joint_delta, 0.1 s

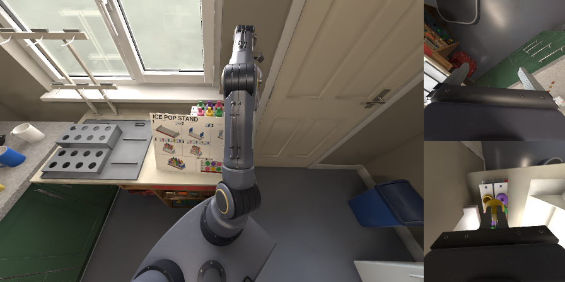R joints 23 33 -42 43 10 93 -99, 414 -618 273, 0 0 -100, -70 71 0, 11. L joints 28 1 2 81 -18 89 -28, 343 463 322, 0 0 -100, 0 100 0, 110. Torso joints 583. Base. Head -45 53. Camera 25 -53 689, 43 -43 -80, -70 -71 0

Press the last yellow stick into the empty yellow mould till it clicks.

R507523507477508502510489 L500501500499500500500500 B500500500 E501500
